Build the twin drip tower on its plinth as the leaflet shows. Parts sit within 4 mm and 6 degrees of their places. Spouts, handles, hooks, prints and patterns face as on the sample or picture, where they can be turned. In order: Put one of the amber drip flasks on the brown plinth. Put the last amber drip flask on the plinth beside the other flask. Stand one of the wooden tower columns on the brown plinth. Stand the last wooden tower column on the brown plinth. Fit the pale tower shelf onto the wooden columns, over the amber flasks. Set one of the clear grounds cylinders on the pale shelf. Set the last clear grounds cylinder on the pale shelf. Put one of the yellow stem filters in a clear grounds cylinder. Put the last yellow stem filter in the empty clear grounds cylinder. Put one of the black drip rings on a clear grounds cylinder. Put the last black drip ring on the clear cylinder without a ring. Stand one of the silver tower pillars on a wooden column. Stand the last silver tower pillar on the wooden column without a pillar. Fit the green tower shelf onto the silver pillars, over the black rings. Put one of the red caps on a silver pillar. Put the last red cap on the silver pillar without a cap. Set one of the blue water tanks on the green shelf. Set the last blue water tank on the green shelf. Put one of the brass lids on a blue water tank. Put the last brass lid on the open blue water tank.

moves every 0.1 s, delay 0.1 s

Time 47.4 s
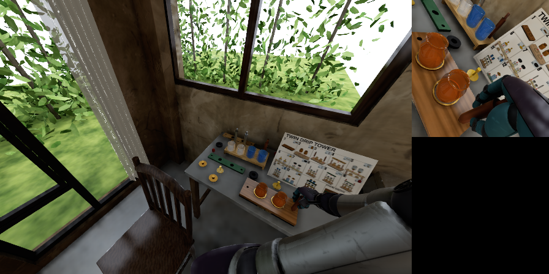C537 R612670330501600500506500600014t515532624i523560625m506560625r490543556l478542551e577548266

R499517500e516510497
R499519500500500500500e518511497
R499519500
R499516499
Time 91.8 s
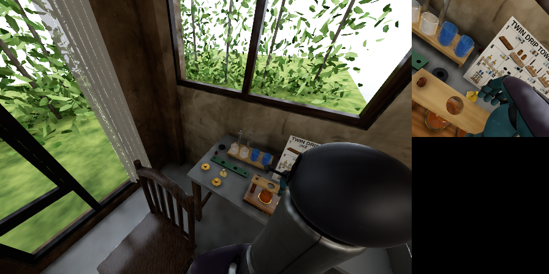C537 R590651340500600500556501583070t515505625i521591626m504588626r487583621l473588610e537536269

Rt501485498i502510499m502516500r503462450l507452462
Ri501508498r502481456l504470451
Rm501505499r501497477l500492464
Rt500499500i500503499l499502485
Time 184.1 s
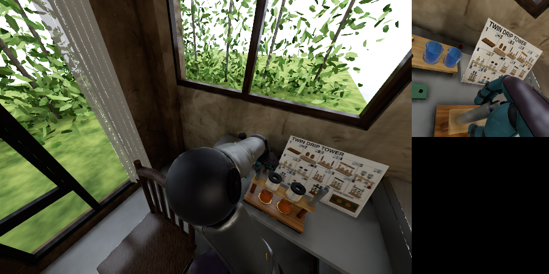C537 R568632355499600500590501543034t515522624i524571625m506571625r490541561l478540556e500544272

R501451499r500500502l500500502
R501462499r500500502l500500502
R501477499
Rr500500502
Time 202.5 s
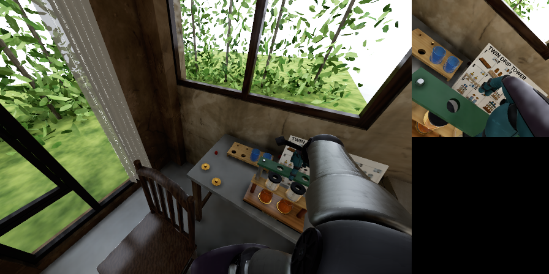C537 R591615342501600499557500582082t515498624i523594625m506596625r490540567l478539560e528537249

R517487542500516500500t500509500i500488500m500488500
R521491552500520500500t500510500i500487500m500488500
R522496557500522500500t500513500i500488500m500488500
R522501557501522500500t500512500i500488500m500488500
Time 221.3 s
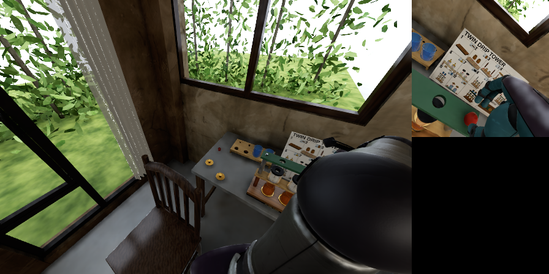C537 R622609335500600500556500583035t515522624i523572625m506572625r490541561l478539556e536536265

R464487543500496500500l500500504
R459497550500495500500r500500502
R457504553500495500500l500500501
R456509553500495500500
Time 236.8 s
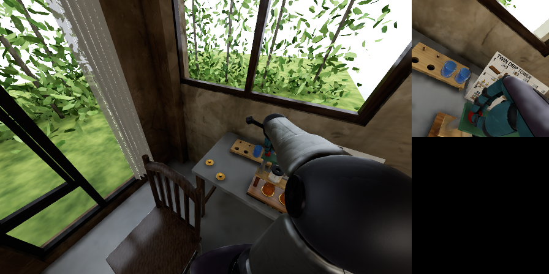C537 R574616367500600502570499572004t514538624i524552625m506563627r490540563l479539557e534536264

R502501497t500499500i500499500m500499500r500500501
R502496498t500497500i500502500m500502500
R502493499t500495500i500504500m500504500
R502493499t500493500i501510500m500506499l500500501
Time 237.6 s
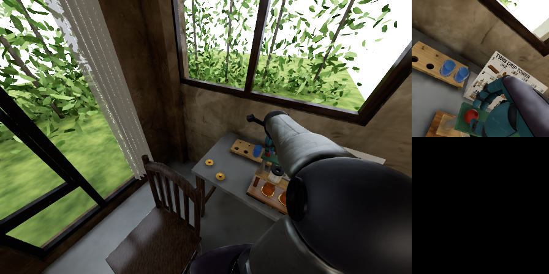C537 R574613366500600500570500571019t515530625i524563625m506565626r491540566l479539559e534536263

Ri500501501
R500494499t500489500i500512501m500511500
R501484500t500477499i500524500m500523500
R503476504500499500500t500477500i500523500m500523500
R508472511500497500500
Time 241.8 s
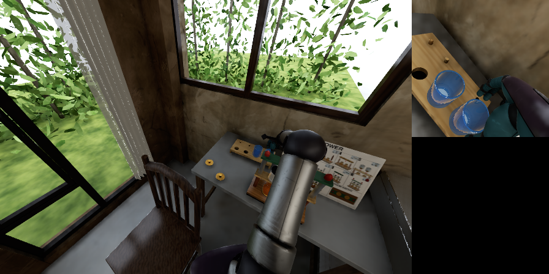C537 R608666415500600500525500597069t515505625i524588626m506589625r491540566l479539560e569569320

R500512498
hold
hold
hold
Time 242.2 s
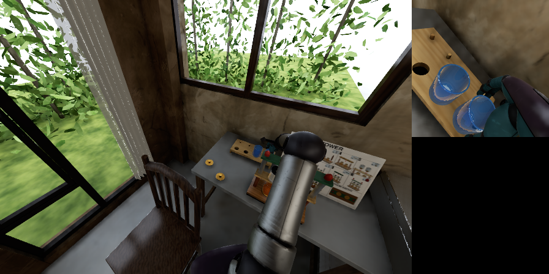C537 R608669415500600500525500597069t515505625i524588626m506589625r491540566l479539560e570570321

hold
Rt500511500i500489500m500488500
hold
Rt500510500i500489500m500488500
Rt500500499i500499500m500499500
Rt501505499i499498499m500498499r499500499l500500499
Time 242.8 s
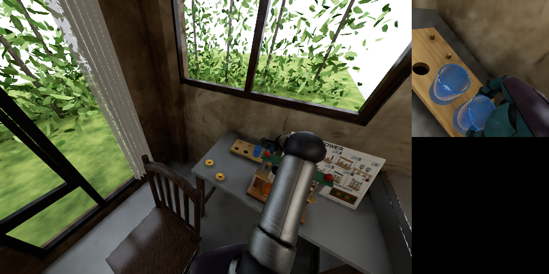C537 R608669415500600500525500597053t515511625i524579626m506579626r491540566l479539560e570570321

R499499499t501513498i499495499m500495498r500500497l500500497
Rt501518498i499492499m500492498l501500497
Rr500500497
R499492499t500518498i499490499m500490498r500500497l501501497
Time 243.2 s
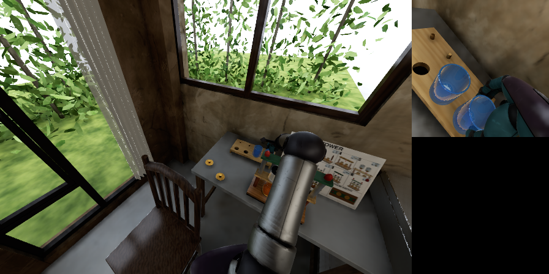C537 R608669415500600500525500597051t515513624i524579625m506579625r491540563l479539557e570570321

R500482499
R500466499r500500497
R500450499r500500497l500500498
R499438494
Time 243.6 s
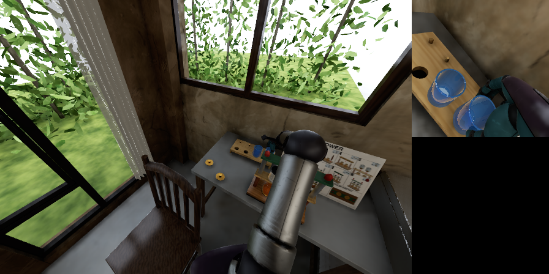C537 R608661415500600500525500597051t515513624i524578625m506578625r491540560l479540554e568567318

R499432487r500501497l500500498
R500432477500501500500
R500435469500502500500
R500439462500503500500r499501499l500501499
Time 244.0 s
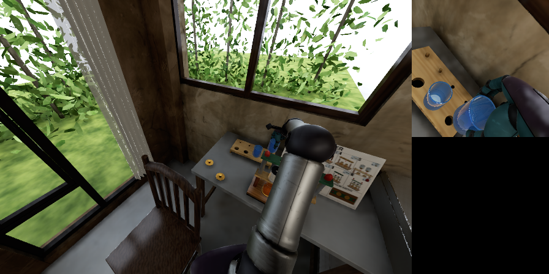C537 R608641410500600500525500597051t515513624i524578625m506578625r491541557l479540552e564559312

R500442457500503500500
R500444453500503500500
R500446451500503500500r500501499l500501499
R500449449500503500500
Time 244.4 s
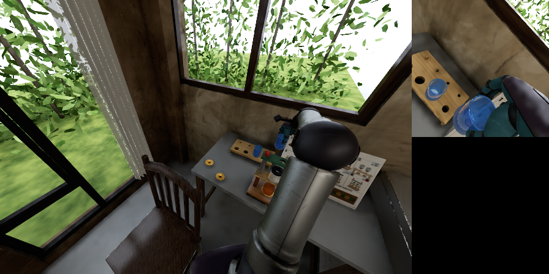C537 R608620395500600501529499596051t515513624i524578625m506578625r490542557l478541551e556546296

R500451447499503500500
R500452445499503500500
R501453444499504500500
R501455443500504500500
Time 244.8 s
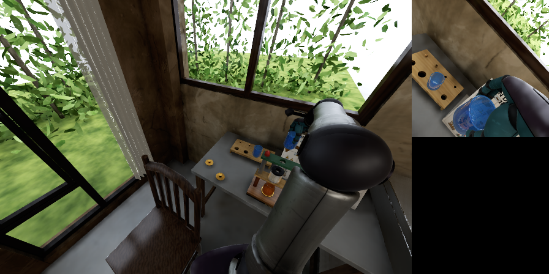C537 R608604377500600500533500594051t515513624i524578625m506578625r490542556l478542551e548539281

R501457441500504500500
R500461440500504501500
R500465438500504501500
R500478441499504500500
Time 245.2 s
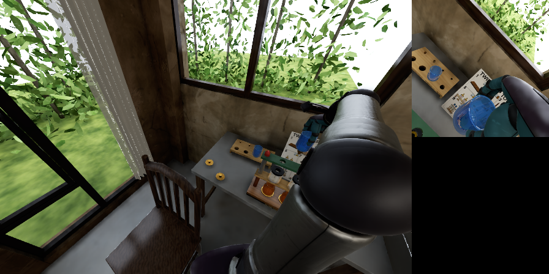C537 R609591358500600501538499593051t515513624i524578625m506578625r490542556l478542551e539536268

R501494448499503500500
R501510461499502500500
R501520476
R500520488
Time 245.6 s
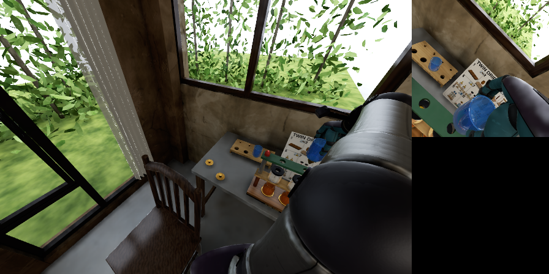C537 R609591343500600500540500592051t515513624i524578625m506578625r490542556l478542551e532536261

hold
hold
hold
R500500500
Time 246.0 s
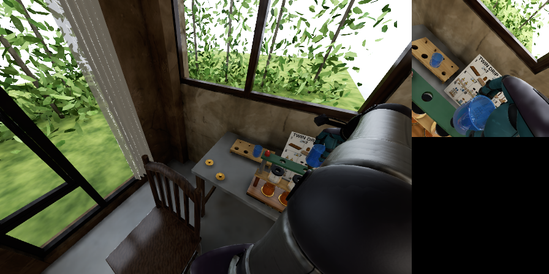C537 R609595342500600500540500592051t515513624i524578625m506578625r490542556l478542551e532536261

hold
hold
hold
R500500500
R501500500
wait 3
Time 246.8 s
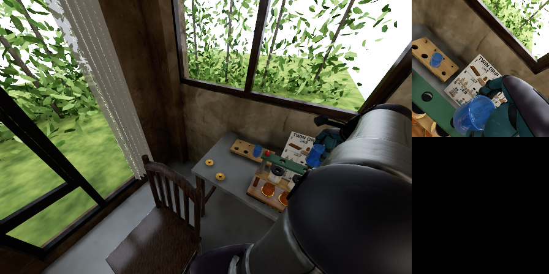C537 R609595342500600500540500592051t515513624i524578625m506578625r490542556l478542551e532536261

R500509500501500501500
R500518500
R500527500
R499528500
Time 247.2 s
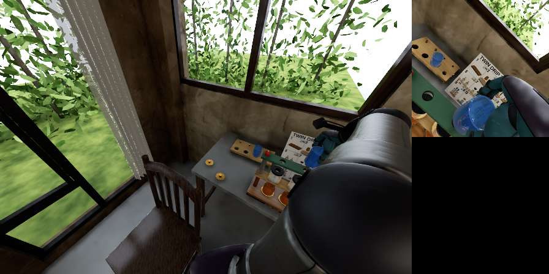C537 R609600343499600501540500592051t515513624i524578625m506578625r490542556l478542551e533536262

R499524499
R500518499
R500510499
hold
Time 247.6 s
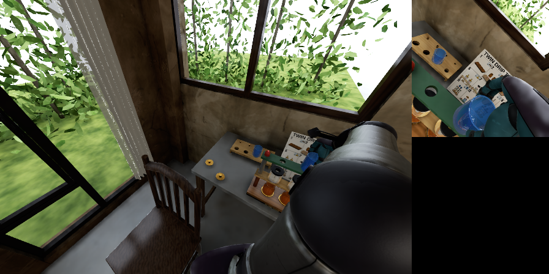C537 R609607343499600501540500592051t515513624i524578625m506578625r490542556l478542551e534536262

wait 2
Rt500509499i500496499m500495499
R500500500t501500500i500499500m500499500
R500499500t500498500i500502500m500502500
R500498500t500496500i500504500m500504500
R500492499t500492500i500510500m500510500r500499502l500499501
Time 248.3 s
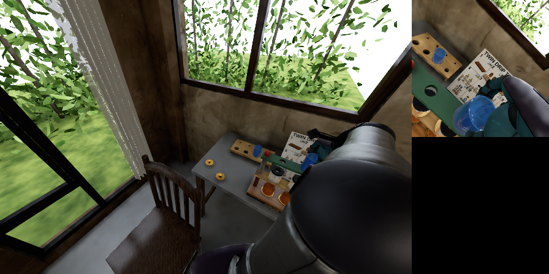C537 R609607343499600501540500592055t515510624i524580625m506580625r490542556l478542551e534536262

R500484500i500509500r500497503l501497503
R500471501500501500500t500496500m500506500r500499506l501498505
R499463505500502500500r500499504l500499504
R496466517500505500500t500501500r500500503l500500503
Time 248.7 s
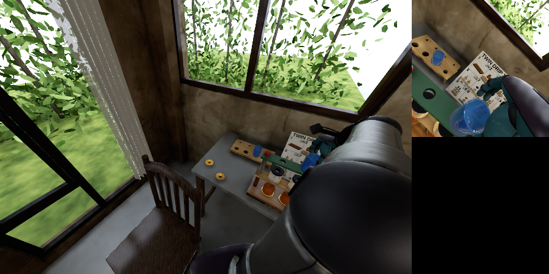C537 R609601343499600501541500591070t515504624i524589625m506589625r490540560l479539554e533536262

R493477532500508500500r500500502l500501503
R490495548500511500500r500500502
R488511559500514500500r500500502l500500502
R487523564500515500500r500500502
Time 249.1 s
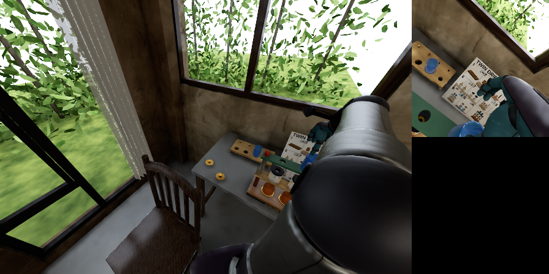C537 R606595357499600500551500586069t515505624i524589625m506589625r490540563l478540558e536536266

R486530565500516500500r500500502
R487534564501516500500r500500502l501500501
R486537562501515500500
R487539561501515500500
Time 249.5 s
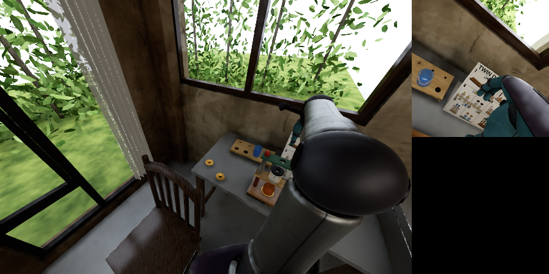C537 R602606378499600500566501575069t515505624i524589625m506589625r490540566l479539559e543538280

R487540560500515500500e509519556
R487541559500515499500
R487543557500515499500
R488545555501514499500
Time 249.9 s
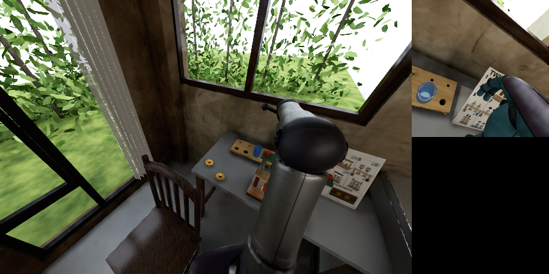C537 R598620398499600499578501563069t515505624i524589625m506589625r490540566l479539559e545545300

R488547553501513500500
R489551550501513500500
R490554547500512500500
R491557540500510500500
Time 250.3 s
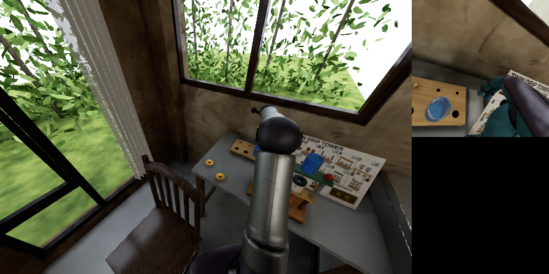C537 R594637416499600500586501551069t515505624i524589625m506589625r490540566l479539559e543558319

R493557532500508500500
R495550521
R497539511501503499500
R499523504
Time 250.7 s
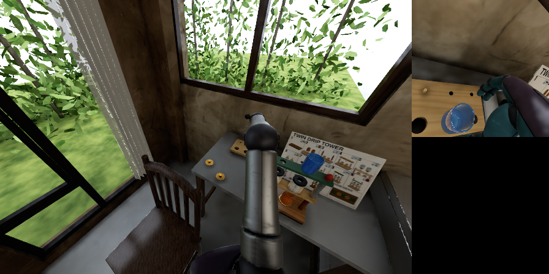C537 R593653424499600499590501544069t515505624i524589625m506589625r490540566l479539559e542569329

hold
hold
hold
hold
hold
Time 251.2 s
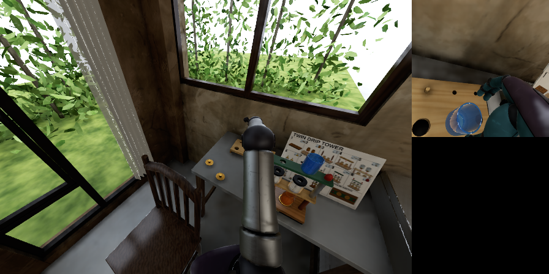C537 R592657425500600500590500544069t515505624i524589625m506589625r490540566l479539559e541572332

hold
R500499498
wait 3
R500507499
R500516499
R500525499
R500528499
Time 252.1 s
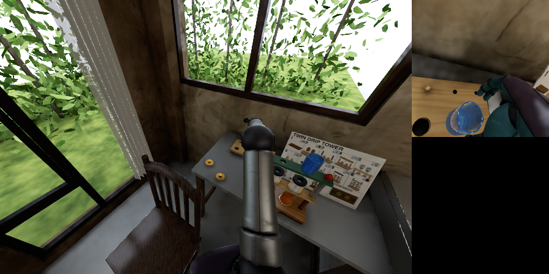C537 R592659425500600500590500544069t515505624i524589625m506589625r490540566l479539559e541573332

R500525499
R500519499
R500511499500500501500
hold
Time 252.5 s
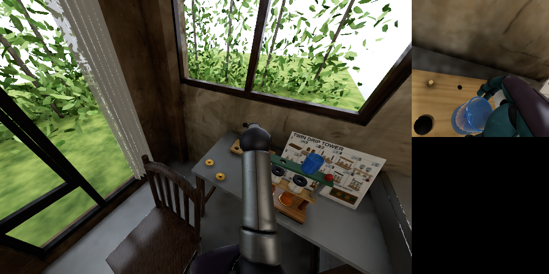C537 R592668425500600500590500544069t515505624i524589625m506589625r490540566l479539559e541577335

hold
hold
Rt500507500i500494500m500494500
Rt500513500i500488500m500488500
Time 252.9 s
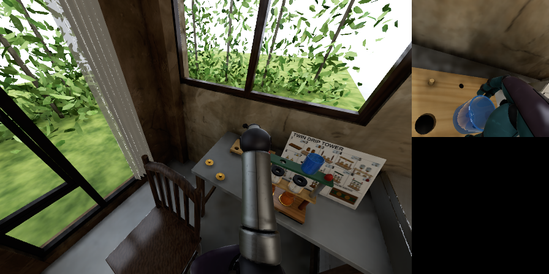C537 R592669425499600500590501544067t515506624i524588625m506588625r490540566l479539559e541577335

Ri500488500m500488500
Rt500511500i500489500m500489500
Rt501503500i499501500m500500499
Rt501510499i499499500m500498499r500500498l500500498
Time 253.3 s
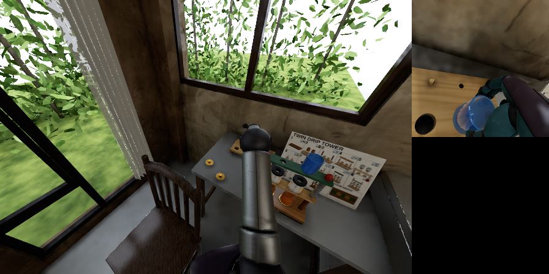C537 R592669425499600500590501544052t515512625i524578626m506579626r490540566l479539559e541577335

Rt502518497i499496499m500496498r500500497
Rt501516498m500494499l501500497
R500498499t501517498i499490499m500490498r500500497
R500489499i499489499m500489498r500500497l501500498
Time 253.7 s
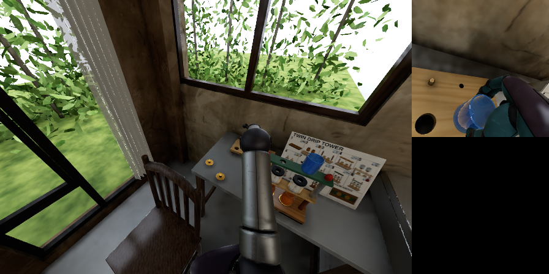C537 R592669425499600500590501544051t515515624i524581625m506581625r490540563l479540556e541577335

R500476499l500500498
R500458499t500518497r500500497l500500498
R500444498e505478484
R500436494500499500500i499492499r500501497l500500498
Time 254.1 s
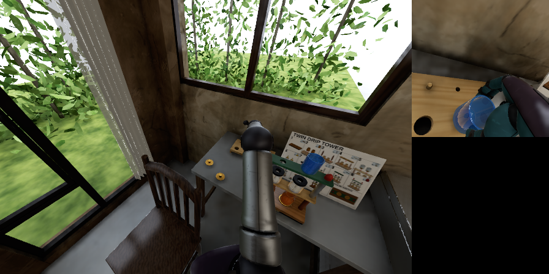C537 R592658425499600500590501544050t515514624i524579625m506580625r491540560l479540554e542572332

R500432490500497500500
R499432483500495500500
R499433476500494500500r499501498l500501498
R499436469500492500500
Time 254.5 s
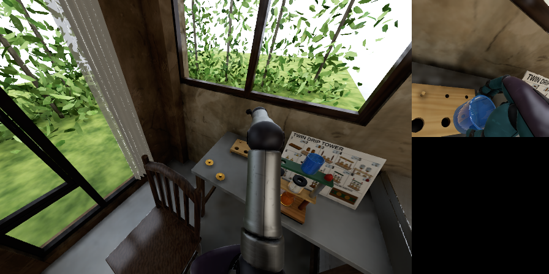C537 R592638421499600500588501547050t514514624i524579625m506580625r491541558l479540553e543565325

R498439463500490500500
R498443458500488500500r500502499l500501499
R498447453500487500500
R498450450500486500500
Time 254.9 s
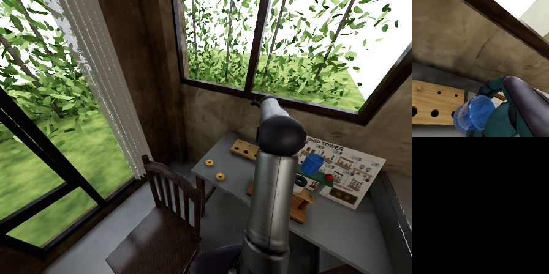C537 R592619409499600500582501557050t514514624i524579625m506580625r490542556l478541551e542552311

R497453447500485499500
R497456444499484500500
R497458442499483500500
R497461441500483500500
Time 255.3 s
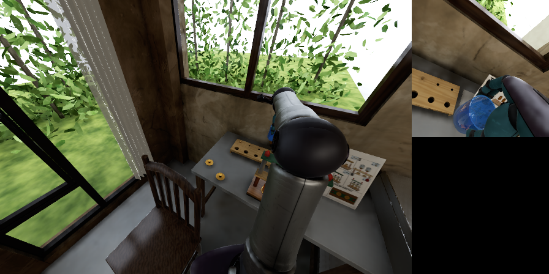C537 R591602390500600500569500572050t514514624i524579625m506580625r490543556l478541551e541540286

R497463439500483500500
R497467437500482500500
R497472437500482500500
R497485442500483500500
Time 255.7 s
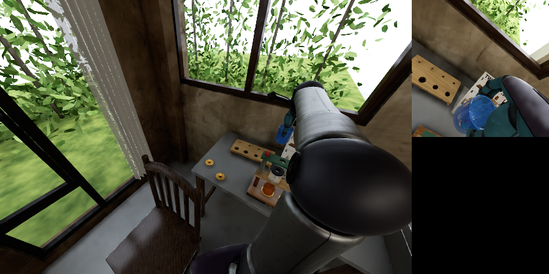C537 R590591369500600500554500584050t514514624i524579625m506580625r490543556l478541551e536536267

R498498451500485500500
R499511465499490500500
R500518479499494500500
R500516490
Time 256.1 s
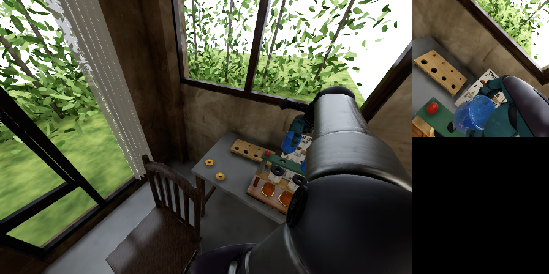C537 R589592356500600500542500591050t514514624i524579625m506580625r490543556l478541551e531536257

hold
hold
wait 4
R500500501
hold
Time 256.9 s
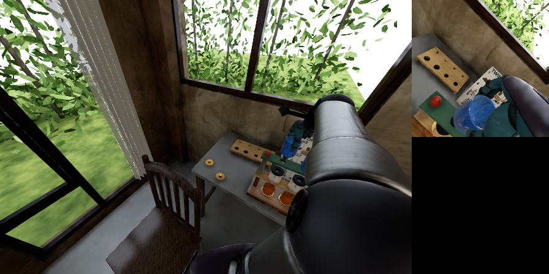C537 R589595355500600499541501591050t514514624i524579625m506580625r490543556l478541551e531536257

hold
Rt502519497
R501499499
hold
hold
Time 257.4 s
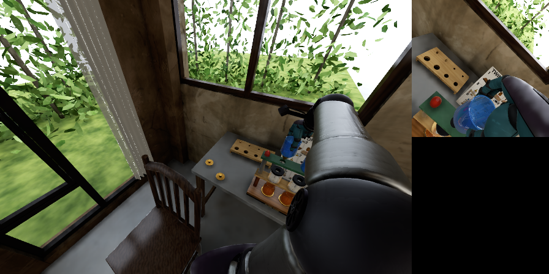C537 R589595356500600499541501591050t515514624i524579625m506580625r490543556l478541551e531536257

R500508499
R500518499501500501500
R499526499
R500528499
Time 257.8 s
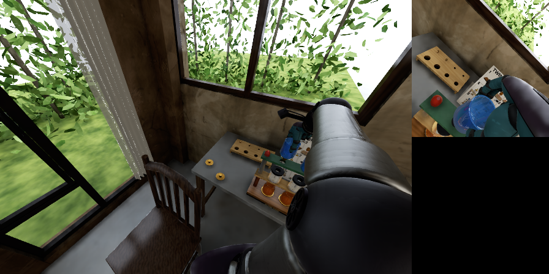C537 R589599356499600500541500591050t515514624i524579625m506580625r490543556l478541551e531536257

R500524499500500500500
R500518499
R500510499
hold
